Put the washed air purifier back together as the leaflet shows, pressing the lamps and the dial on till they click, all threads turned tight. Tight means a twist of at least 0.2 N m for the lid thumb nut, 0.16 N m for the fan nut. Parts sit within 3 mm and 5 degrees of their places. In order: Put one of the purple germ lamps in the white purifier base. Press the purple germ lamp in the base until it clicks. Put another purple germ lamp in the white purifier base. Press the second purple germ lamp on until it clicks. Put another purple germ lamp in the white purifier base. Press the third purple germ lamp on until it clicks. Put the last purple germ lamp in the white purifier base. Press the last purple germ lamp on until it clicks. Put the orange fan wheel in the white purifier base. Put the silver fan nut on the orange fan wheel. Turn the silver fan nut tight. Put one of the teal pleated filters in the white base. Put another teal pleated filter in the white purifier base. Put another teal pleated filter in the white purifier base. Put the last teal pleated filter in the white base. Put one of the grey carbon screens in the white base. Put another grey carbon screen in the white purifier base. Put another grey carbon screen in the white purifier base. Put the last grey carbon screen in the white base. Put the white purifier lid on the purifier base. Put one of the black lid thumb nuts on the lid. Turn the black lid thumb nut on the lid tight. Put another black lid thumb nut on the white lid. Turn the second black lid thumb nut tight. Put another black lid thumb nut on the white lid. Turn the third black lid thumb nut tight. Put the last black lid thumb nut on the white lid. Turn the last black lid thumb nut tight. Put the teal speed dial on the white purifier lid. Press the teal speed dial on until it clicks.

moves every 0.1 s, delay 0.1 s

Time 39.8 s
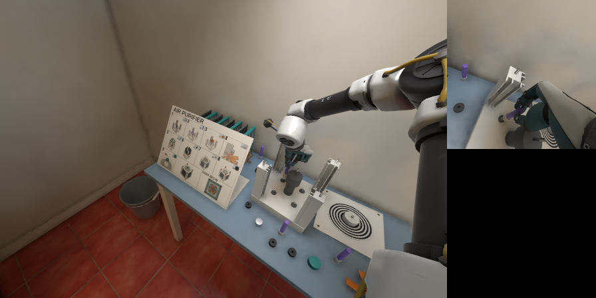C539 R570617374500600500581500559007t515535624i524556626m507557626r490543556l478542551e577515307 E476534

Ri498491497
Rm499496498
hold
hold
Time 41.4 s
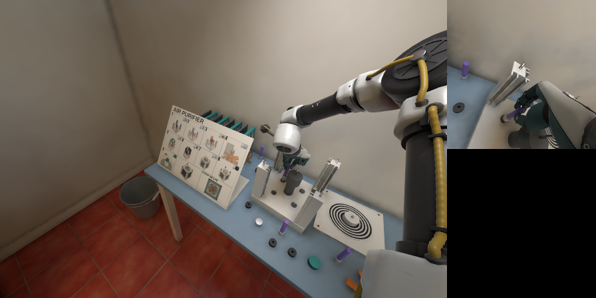C539 R569621374504600503581495559006t515535624i524556626m506556625r490543556l478542551e573516310 E476534

R499503499
R499503499
R500503499
R500498499
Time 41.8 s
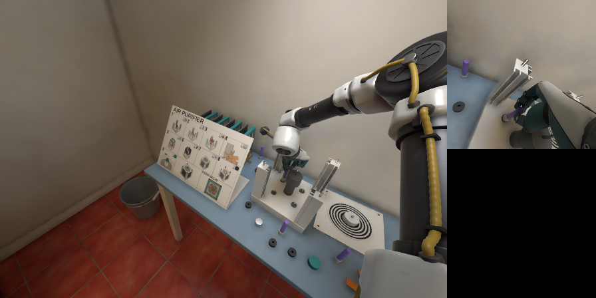C539 R569623374504600504581495559006t515535624i524556626m506556625r490543556l478542551e572517311 E476534

hold
hold
R499498498
hold
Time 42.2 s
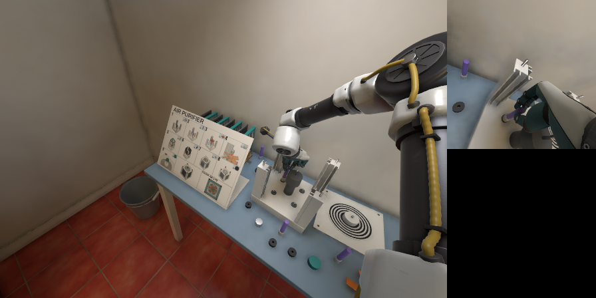C539 R569623374503600503581495559006t515535624i524556626m506556625r490543556l478542551e572517311 E476534

hold
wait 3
Rt501506498i499495498m500498499
Rt500501500i500499500m500499500
Rt500498500i500502500m500502500
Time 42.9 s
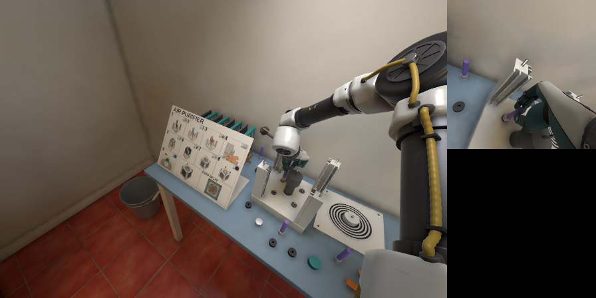C539 R569623374504600503581495559007t515534624i524556626m506556625r490543556l478542551e572517311 E476534

Rt500496500i500504500m500505500
Rt500493500i500511500m500509500r500499502l500499501
Rt500493500i499509499r500500504l500500503
Rt500498500i499505499r500499504l500499504
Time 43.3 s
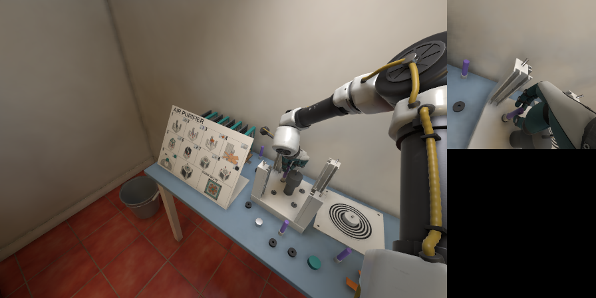C539 R569623374503600503581495559019t515529624i524563626m506563625r490542557l478541552e572517311 E476534

Rm501501500
Ri500499500r500497504l501497504
Rr500498504l501498503
R500495499r500499505l501499503
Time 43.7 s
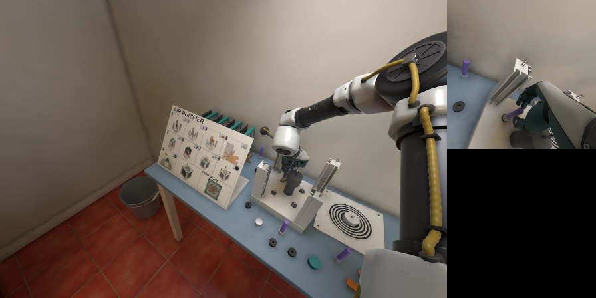C539 R569623374503600503581495559023t515528624i524566625m506566626r490540562l479539557e572517311 E476534

R500490499r500500502
R499487499r500500502l500500501
R499486499l500500501
R499489499
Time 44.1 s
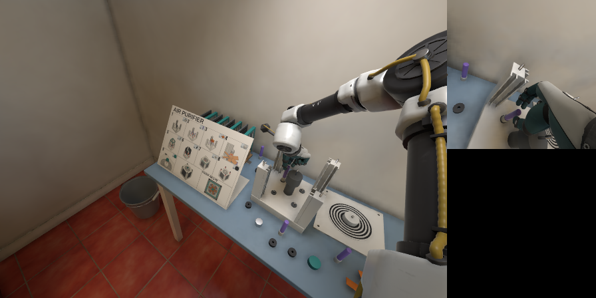C539 R569620374503600504581495559022t515528624i524565625m507566626r490540566l479539559e573516309 E476534

hold
hold
hold
Rt501511500i497487499m498487498
hold
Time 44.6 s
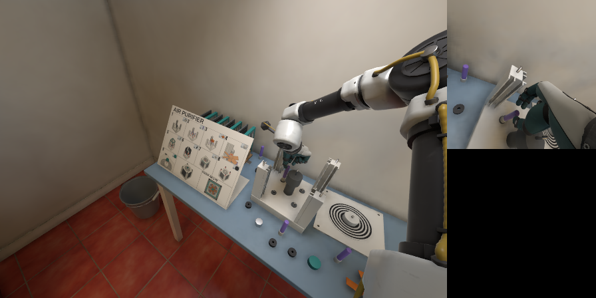C539 R569618374503600503581495559021t515528624i523565625m506565625r490540566l479539560e574515308 E476534

hold
hold
hold
hold
hold
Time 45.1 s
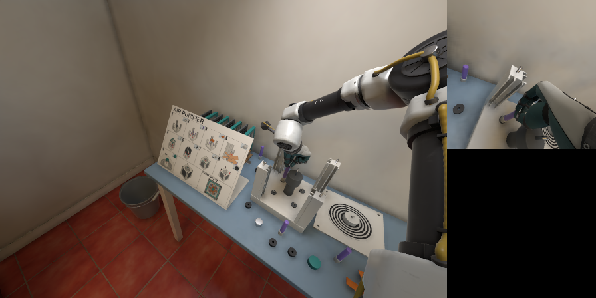C539 R569618374504600503581495559000t516539624i521552624m505553623r490540566l479539560e574515308 E476534

R500498499
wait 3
R499499499
R499500499
R499502499
R500503499
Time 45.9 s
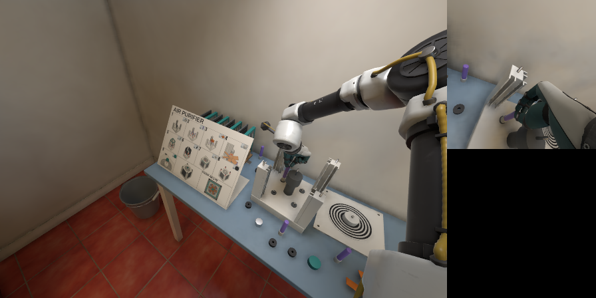C539 R569619375503600503581495559000t516539624i521552624m505553623r490540566l479539560e573515309 E476534

R500504498t499501500m499499500
R500506498m499498500
R500508498t498501500i500499500m499497500
R500510498t497501500i500498499m500496499
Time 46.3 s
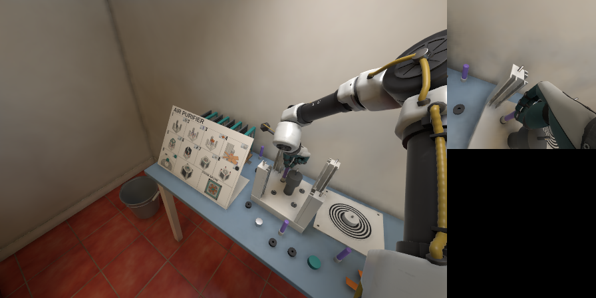C539 R569620375504600504581495559000t516539624i521553625m503553624r490540566l479539560e573515310 E476534

R500511498i500496499m502494498
R500512497t497503499i500494498m503492496
R501513498
R500515499t497504499i500499500m500497498
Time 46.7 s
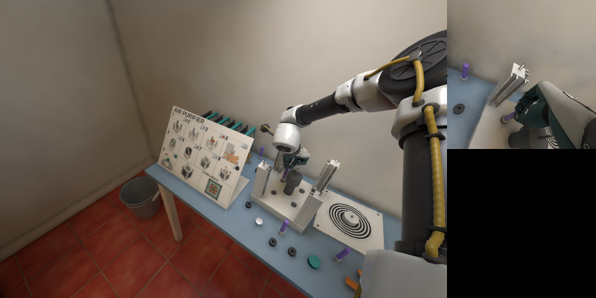C539 R569621376504600505581494559002t516537625i521552624m505555626r490540566l479539560e573516311 E476534

R500516498t496507498i499500499m498495495
R500500502500500500500t496510497i498501499m498492493
R500498501t497514496m500490493
Rt499520494i499500500m502489494
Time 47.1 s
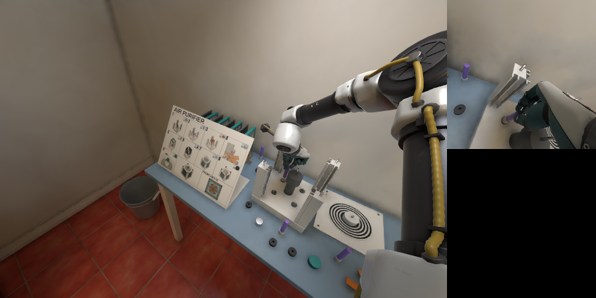C539 R569621376503600504581495558005t514533626i520552623m502554623r490540566l479539560e573516310 E476534

Rt501526492i500500502m503488496
hold
hold
R501493500t498507498i501499499m502496499
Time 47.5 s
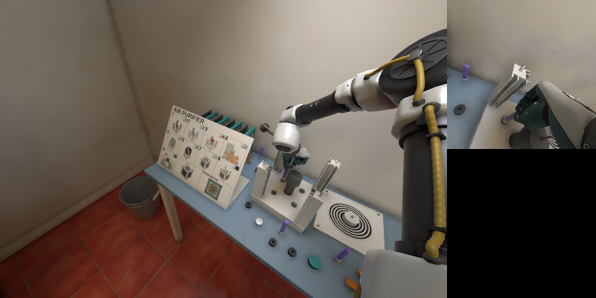C539 R569620376504600505581494559003t514536626i520553625m503555625r490540566l479539560e572516310 E476534

R501485500500501500500t499502499m501498499
R501473499500507500500t500497500i500501500m499500499
R500464495500514500500t501489501i499508501m499510501
R498463492500517500500t501482500i500518501m500520501
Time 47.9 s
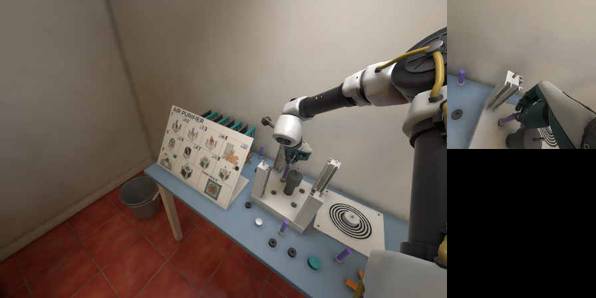C540 R569613375504600504585495553002t514537625i520553625m503554624r490540566l479539560e573513307 E476534

R498469489499518500500t501486499i502516500m502515501
R499478486499519500500t501492499i503511500m503509500
R499485484500520501500t501498499m502502500
R498490481500519501500
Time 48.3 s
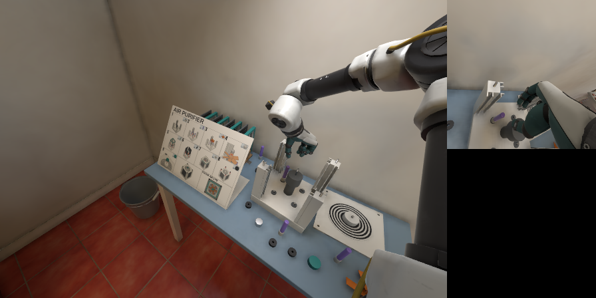C539 R569601370504600503596495527034t515522624i522570625m505571625r490540566l479539560e571508305 E476534

R497493479499519500500i501500500
R496494478499519500500i501500500
R495494479500519500500
R494494479500519501500m501500500
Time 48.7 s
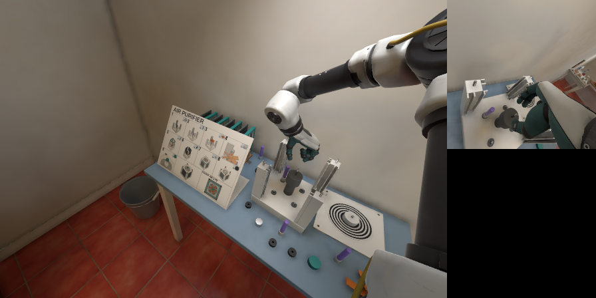C539 R568599362504600501600496499034t515522624i524571625m506571625r490540566l479539560e570506304 E476534

R493494478500519501500
R492494477500519501500
R492493477500519501500
R492494477499519501500
